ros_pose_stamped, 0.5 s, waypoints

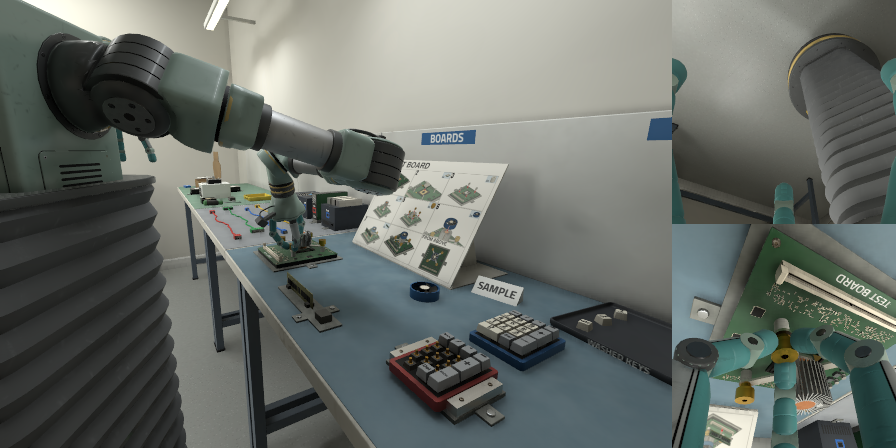R 438 -345 51, 28 -7 -96, 85 48 21, 15, tips 0 -14 145, 13 7 146, -15 10 147. L 444 90 283, 0 0 -100, 0 -100 0, 142, tips 0 82 147, 71 -41 147, -71 -41 147. Base. Camera -410 -476 300, 97 1 -22, 1 -100 -1
right_pose: {position: {x: 0.4378, y: -0.3452, z: 0.0511}, orientation: {x: 0.508, y: 0.849, z: 0.040, w: 0.141}}
right_gripper: {position: 0.0148}
right_thumb: {thumb_x: 0.0000, thumb_y: -0.0139, thumb_z: 0.1446}
right_index: {index_x: 0.0127, index_y: 0.0068, index_z: 0.1457}
right_middle: {middle_x: -0.0149, middle_y: 0.0097, middle_z: 0.1470}
left_pose: {position: {x: 0.4436, y: 0.0904, z: 0.2827}, orientation: {x: -1.000, y: -0.001, z: 0.001, w: 0.001}}
left_gripper: {position: 0.1421}
left_thumb: {thumb_x: 0.0000, thumb_y: 0.0820, thumb_z: 0.1466}
left_index: {index_x: 0.0711, index_y: -0.0411, index_z: 0.1465}
left_middle: {middle_x: -0.0711, middle_y: -0.0410, middle_z: 0.1465}
base: {forward: 0.0000, left: 0.0000, turn_left: 0.000}

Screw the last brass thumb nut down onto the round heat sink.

right_pose: {position: {x: 0.4388, y: -0.3459, z: 0.0530}, orientation: {x: 0.317, y: 0.937, z: 0.013, w: 0.145}}
right_gripper: {position: 0.0185}
right_thumb: {thumb_x: 0.0000, thumb_y: -0.0163, thumb_z: 0.1448}
right_index: {index_x: 0.0149, index_y: 0.0081, index_z: 0.1460}
right_middle: {middle_x: -0.0174, middle_y: 0.0109, middle_z: 0.1474}
left_pose: {position: {x: 0.4440, y: 0.0901, z: 0.2826}, orientation: {x: -1.000, y: -0.001, z: 0.001, w: 0.001}}
base: {forward: 0.0000, left: -0.0001, turn_left: 0.000}
